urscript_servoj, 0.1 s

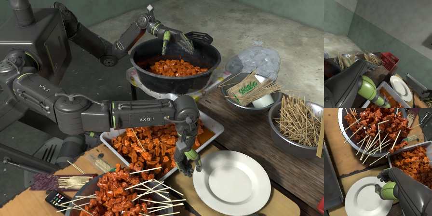R joints 96 41 -101 52 94 -81 -161, 637 -411 161, 67 -13 -73, -72 9 -68, 23, tips 18 54 119, 21 95 125, 4 91 125, -12 96 121, -28 102 103. L joints 32 15 -4 109 49 -69 57, 566 99 273, 20 -90 -39, -98 -20 -4, 96, tips 15 12 123, 21 -106 124, 4 -106 125, -13 -107 122, -28 -104 102. Torso joints 232. Camera 553 -959 906, -4 74 -67, 100 4 -2
servoj([1.6683, 0.7170, -1.7686, 0.9098, 1.6433, -1.4191, -2.8031]) # right
rq_move(193) # right
set_thumb([0.018, 0.054, 0.119]) # right
set_index([0.021, 0.095, 0.125]) # right
set_middle([0.004, 0.091, 0.125]) # right
set_ring([-0.012, 0.096, 0.121]) # right
set_little([-0.028, 0.102, 0.103]) # right
servoj([0.5647, 0.2667, -0.0766, 1.9044, 0.8608, -1.2059, 0.9918]) # left
rq_move(0) # left
set_thumb([0.015, 0.012, 0.123]) # left
set_index([0.021, -0.106, 0.124]) # left
set_middle([0.004, -0.106, 0.125]) # left
set_ring([-0.013, -0.107, 0.122]) # left
set_little([-0.028, -0.104, 0.102]) # left
set_torso([0.232])

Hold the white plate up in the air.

servoj([1.6437, 0.7103, -1.7654, 0.9009, 1.6383, -1.3988, -2.8038]) # right
set_thumb([0.018, 0.055, 0.118]) # right
set_middle([0.004, 0.090, 0.125]) # right
set_little([-0.028, 0.103, 0.103]) # right
